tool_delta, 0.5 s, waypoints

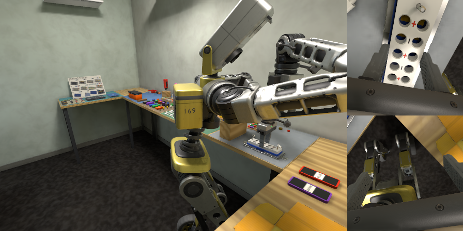R 368 188 580, 0 100 0, 6 0 -100, 110. L 467 457 805, 0 100 0, -80 0 -60, 47. Base. Camera 498, -1 33 94, 100 4 0

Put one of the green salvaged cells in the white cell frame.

R500500500 L500500508500500500510 B500500500
